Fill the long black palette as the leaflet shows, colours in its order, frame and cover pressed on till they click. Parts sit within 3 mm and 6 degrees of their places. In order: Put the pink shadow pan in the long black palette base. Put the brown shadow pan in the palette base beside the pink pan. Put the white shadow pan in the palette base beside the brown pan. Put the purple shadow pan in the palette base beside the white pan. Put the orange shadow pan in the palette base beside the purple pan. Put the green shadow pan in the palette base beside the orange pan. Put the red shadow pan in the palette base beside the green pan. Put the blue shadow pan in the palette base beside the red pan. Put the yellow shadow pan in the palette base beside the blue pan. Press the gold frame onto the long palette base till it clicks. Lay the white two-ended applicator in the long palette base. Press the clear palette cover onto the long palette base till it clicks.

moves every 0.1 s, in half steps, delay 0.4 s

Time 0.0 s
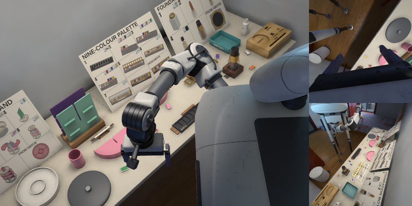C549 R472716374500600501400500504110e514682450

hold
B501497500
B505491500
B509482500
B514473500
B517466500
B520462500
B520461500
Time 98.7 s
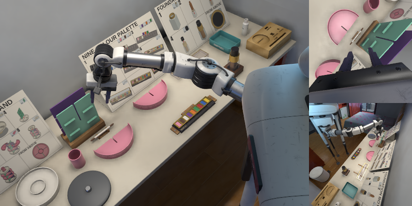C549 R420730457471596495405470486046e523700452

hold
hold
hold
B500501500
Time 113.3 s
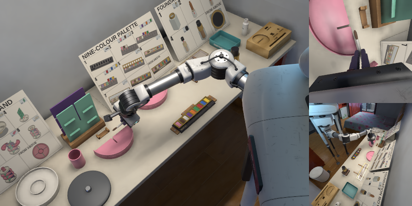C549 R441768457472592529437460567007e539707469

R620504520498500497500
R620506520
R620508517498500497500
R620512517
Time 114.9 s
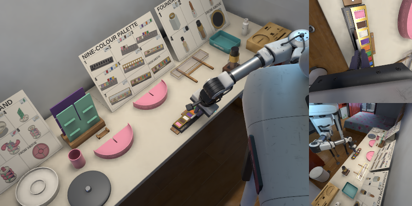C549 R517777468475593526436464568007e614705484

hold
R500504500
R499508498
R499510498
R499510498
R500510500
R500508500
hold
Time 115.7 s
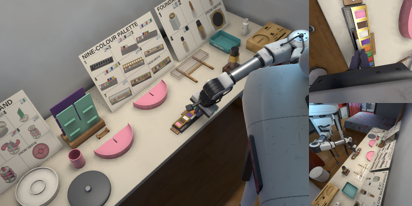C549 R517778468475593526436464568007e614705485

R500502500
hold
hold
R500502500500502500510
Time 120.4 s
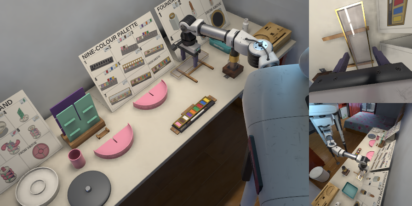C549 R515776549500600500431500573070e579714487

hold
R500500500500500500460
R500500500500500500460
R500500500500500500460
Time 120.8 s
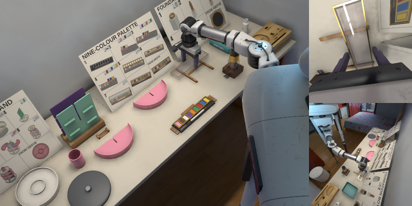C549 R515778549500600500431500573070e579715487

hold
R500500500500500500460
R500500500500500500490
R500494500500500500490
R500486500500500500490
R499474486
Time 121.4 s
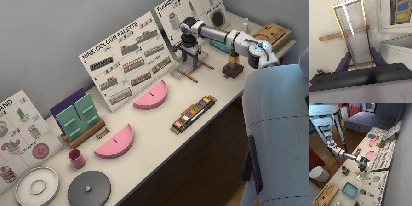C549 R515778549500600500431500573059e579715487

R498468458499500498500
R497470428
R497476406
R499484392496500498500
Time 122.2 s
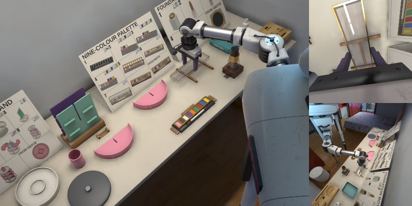C549 R515771534501600500431500573059e589709487

R495500387498500497500
R495504387496500498500
R495508387496500498500
R497510390498500497500
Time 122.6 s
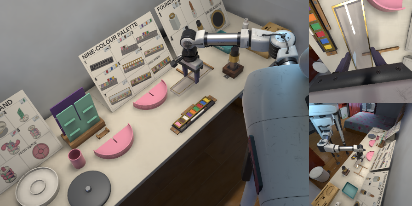C549 R514769509503600499431503573059e599704487

R497510393498500497500
R497514408
R498520436
R500520464
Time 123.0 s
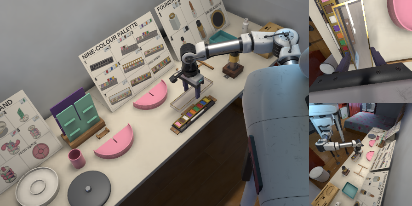C549 R514771489505600498432505573059e600703486

R499514486
R500508497
R500504500
hold
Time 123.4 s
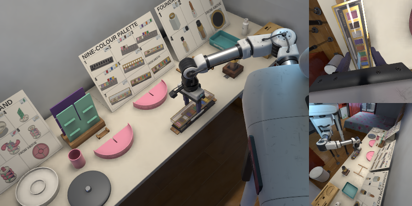C549 R513774472506600497432506573059e598703486

hold
hold
hold
R500506500
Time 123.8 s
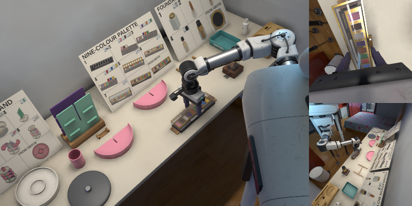C549 R513775472506600497432506573059e598704487

R500510500
R500512500
R500510500
R501506502
R505502503
R505502503498500501500
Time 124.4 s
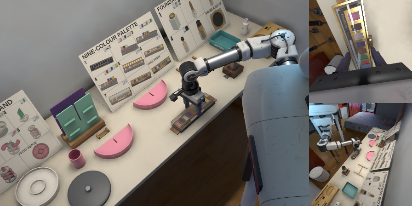C549 R513777472506600497432506573059e598704487

R503502500
R502502499500500503500
R500502497501500504500
R500502497504500505500
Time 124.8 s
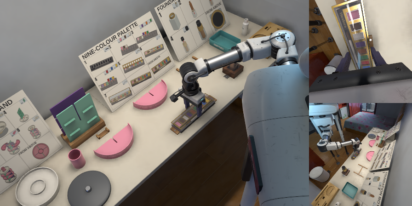C549 R514778472506600497432506573059e598705487

R500502497505500506500
R500504497504500505500
R502504499502500503500e506510501
R502506499
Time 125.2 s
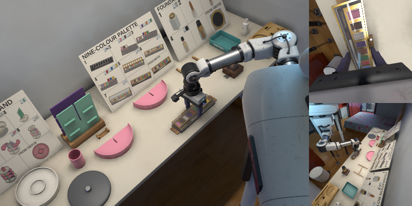C549 R514779472503600497432505573059e600706487

R500504500
R500504500
R500502500500502500500
R500502500
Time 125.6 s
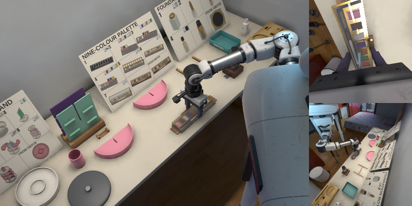C549 R514779471500600500431501573059e601706487

hold
hold
R500506500
R500510500
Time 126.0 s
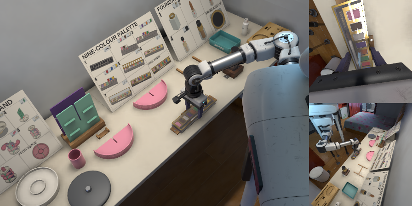C549 R514780472500600500432500573059e601707487

R500514500
R500518500
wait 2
R500512500
R500506500
R500502500
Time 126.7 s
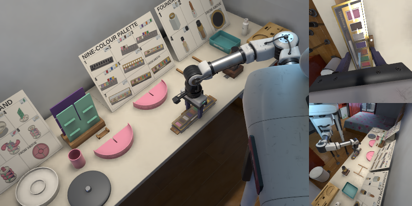C549 R514780472500600500432500573059e601707487

R500500500
hold
hold
R500500500500500500515
hold
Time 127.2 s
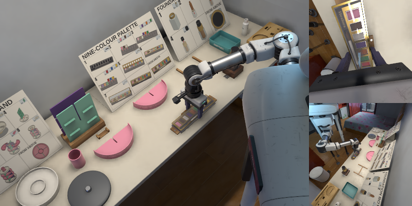C549 R514780472500600500432500573059e601707487

hold
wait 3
R500494500
R499482498
R500464500
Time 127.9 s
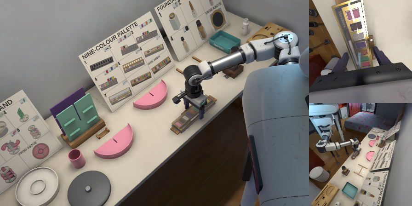C549 R514780472500600500432500573074e601707487

R500444500
R500430500
R500422500
R500428500
R500444500
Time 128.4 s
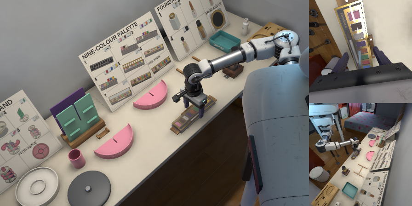C549 R514776471500600500432500573074e602705487

R500466500
R500486500
hold
hold
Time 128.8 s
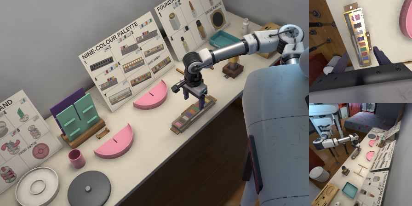C549 R514760471500600500432500573074e603696485

hold
hold
hold
hold
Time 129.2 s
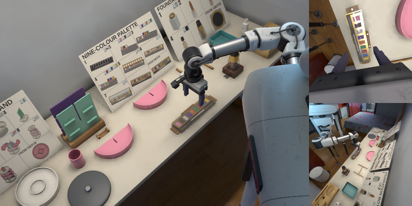C549 R514757471501600500432500573074e603695485

hold
hold
hold
hold
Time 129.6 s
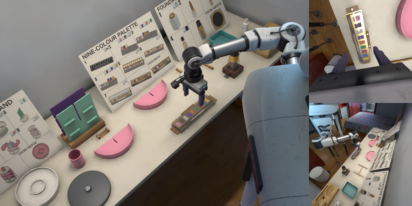C549 R514757471501600500432500573074e603696485

hold
hold
hold
hold
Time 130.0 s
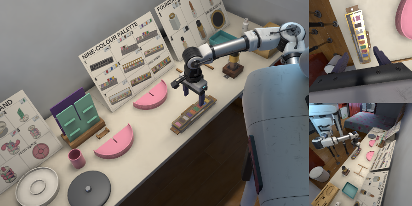C549 R514757471501600500432500573074e603696485

done
